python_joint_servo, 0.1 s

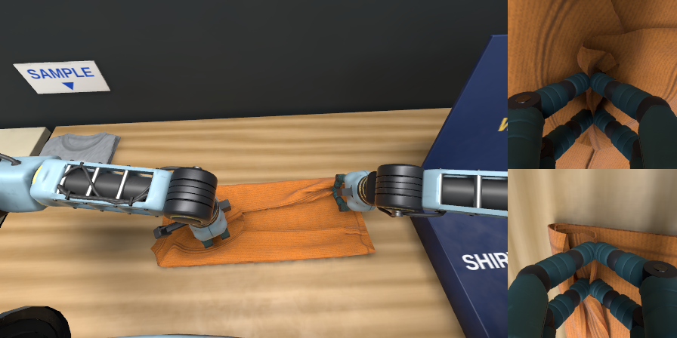R joints 95 57 -124 127 -137 55 78, 454 -183 827, 47 8 -88, -87 -15 -47, 0, tips 19 -2 131, 19 7 131, -19 4 130, -19 -7 133. L joints 66 47 -92 136 52 -90 -61, 334 120 832, 21 3 -98, 85 49 20, 0, tips 19 5 132, 19 -9 132, -19 -6 132, -19 8 132. Torso joints 669. Base. Head 6 54. Camera 125 7 1359, 58 6 -81, 10 -100 0
right.servo_j([1.663, 0.990, -2.157, 2.209, -2.387, 0.967, 1.370])
right.gripper.move(0.000)
right.move_thumb(0.019, -0.002, 0.131)
right.move_index(0.019, 0.007, 0.131)
right.move_middle(-0.019, 0.004, 0.130)
right.move_ring(-0.019, -0.007, 0.133)
left.servo_j([1.147, 0.816, -1.608, 2.369, 0.910, -1.573, -1.057])
left.gripper.move(0.000)
left.move_thumb(0.019, 0.005, 0.132)
left.move_index(0.019, -0.009, 0.132)
left.move_middle(-0.019, -0.006, 0.132)
left.move_ring(-0.019, 0.008, 0.132)
torso.move(0.669)
base.move(0.000, 0.000, 0.000)
head.move(0.100, 0.949)

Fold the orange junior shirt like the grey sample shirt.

right.gripper.move(0.013)
right.move_thumb(0.019, -0.020, 0.131)
right.move_index(0.019, 0.020, 0.131)
right.move_middle(-0.019, 0.019, 0.131)
right.move_ring(-0.019, -0.019, 0.131)
left.gripper.move(0.013)
left.move_thumb(0.019, 0.020, 0.131)
left.move_index(0.019, -0.020, 0.131)
left.move_middle(-0.019, -0.020, 0.131)
left.move_ring(-0.019, 0.020, 0.131)
head.move(0.100, 0.947)
